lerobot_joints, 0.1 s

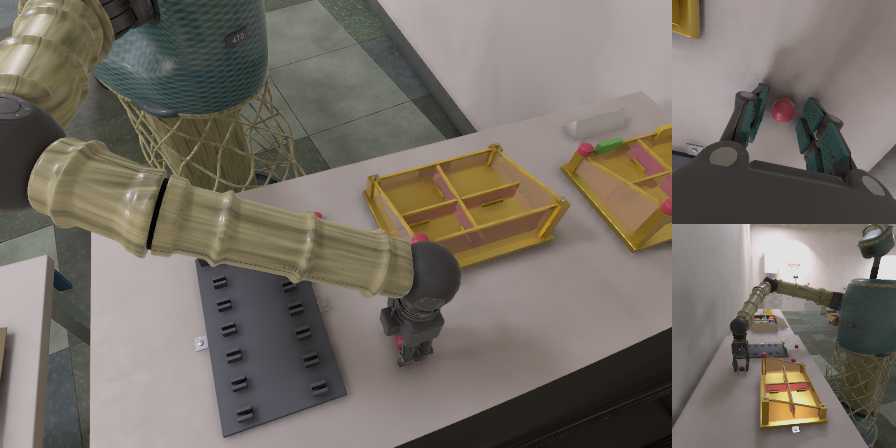R joints 106 35 54 85 -73 -66 -19, 857 -224 21, 1 0 -100, 87 -49 0, 47. Torso joints 653. Base. Camera 953 -491 736, -40 42 -82, 74 68 -1
{"j1.pos": 106.3, "j2.pos": 34.8, "j3.pos": 54.5, "j4.pos": 84.6, "j5.pos": -73.1, "j6.pos": -65.9, "j7.pos": -18.8, "grip.pos": 42, "t1.pos": 653.4, "forward.pos": 0.0, "left.pos": 0.0, "turn_left.pos": 0.0}

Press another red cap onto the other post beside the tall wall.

{"j1.pos": 106.3, "j2.pos": 34.9, "j3.pos": 54.4, "j4.pos": 84.8, "j5.pos": -73.3, "j6.pos": -65.8, "j7.pos": -18.6, "grip.pos": 42, "t1.pos": 653.5, "forward.pos": 0.0, "left.pos": 0.0, "turn_left.pos": 0.0}
